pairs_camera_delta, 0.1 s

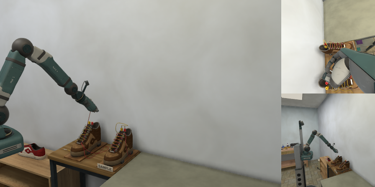R -287 83 1840, 15 15 98, 58 78 -21, 0, tips 18 38 106, 19 52 108, 6 44 68. Camera 876, 0 -97 -25

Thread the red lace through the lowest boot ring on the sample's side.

position x=+1 y=-69 z=-11 rotation rx=+3.2 ry=-2.1 rz=-11.8 thumb thumb_x=+0 thumb_y=+2 thumb_z=-1 index index_x=+1 index_y=-3 index_z=-2 middle middle_x=+0 middle_y=+0 middle_z=+0
